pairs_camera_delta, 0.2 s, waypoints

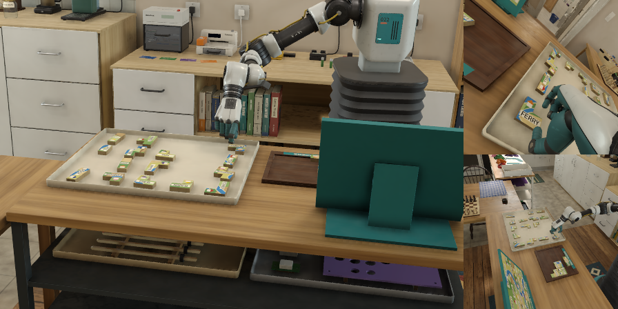R 4 -38 2035, -3 94 35, -16 34 -93, 24, tips 17 20 107, 17 74 108, 6 44 74, -10 40 66, -22 39 59. Base. Camera 708, 3 -94 -35

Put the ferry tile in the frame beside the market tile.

position x=+0 y=+13 z=+5 rotation rx=-0.2 ry=+0.3 rz=+0.5 thumb thumb_x=+0 thumb_y=+0 thumb_z=+0 middle middle_x=+0 middle_y=+0 middle_z=+0 ring ring_x=+0 ring_y=+0 ring_z=-1 little little_x=+0 little_y=+0 little_z=+0 | base forward=+0 left=+0 turn_left=+0.0
